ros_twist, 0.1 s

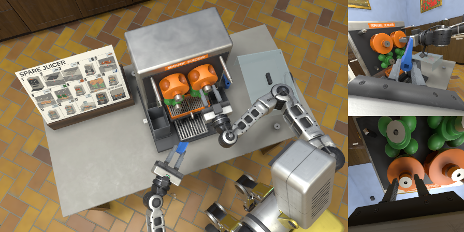R 535 -110 386, 92 -39 1, 39 92 -7, 42. L 436 132 350, 36 -93 0, -86 -33 -38, 26. Base. Camera 273 300 1430, 25 -22 -95, -67 -75 0

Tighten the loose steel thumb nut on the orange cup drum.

right_twist: {linear: {x: 0.000, y: 0.000, z: 0.000}, angular: {x: -2.01, y: 0.85, z: 0.00}}
right_gripper: {position: 0.042}
left_twist: {linear: {x: 0.000, y: 0.000, z: 0.000}, angular: {x: 0.00, y: 0.00, z: 0.00}}
left_gripper: {position: 0.001}
cmd_vel: {linear: {x: 0.000, y: 0.000}, angular: {z: 0.00}}
